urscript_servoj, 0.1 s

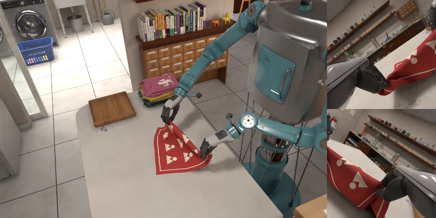R joints 29 38 -49 91 24 -26 33, 539 -161 90, 29 26 -92, 88 31 36, 0, tips 16 46 122, 19 57 125, 4 55 124. L joints 9 13 -39 105 -28 -57 60, 475 90 88, 37 -10 -92, -92 -12 -36, 0, tips 14 -41 124, 16 -56 125, 3 -53 124. Torso joints 403. Base. Camera 833 735 899, -23 -76 -61, -94 34 -7
servoj([0.5083, 0.6633, -0.8541, 1.5932, 0.4160, -0.4577, 0.5733]) # right
rq_move(255) # right
set_thumb([0.016, 0.046, 0.122]) # right
set_index([0.019, 0.057, 0.125]) # right
set_middle([0.004, 0.055, 0.124]) # right
servoj([0.1516, 0.2312, -0.6836, 1.8240, -0.4948, -0.9898, 1.0475]) # left
rq_move(255) # left
set_thumb([0.014, -0.041, 0.124]) # left
set_index([0.016, -0.056, 0.125]) # left
set_middle([0.003, -0.053, 0.124]) # left
set_torso([0.403])
set_base([0.000, 0.000, 0.0000])

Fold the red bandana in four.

servoj([0.4345, 0.6696, -0.8278, 1.6127, 0.3623, -0.4348, 0.5861]) # right
set_thumb([0.018, 0.066, 0.111]) # right
set_index([0.020, 0.037, 0.116]) # right
set_middle([0.005, 0.050, 0.121]) # right
servoj([0.0973, 0.2172, -0.6959, 1.8151, -0.5680, -0.9713, 1.0848]) # left
set_thumb([0.019, -0.068, 0.111]) # left
set_index([0.020, -0.039, 0.117]) # left
set_middle([0.004, -0.046, 0.120]) # left
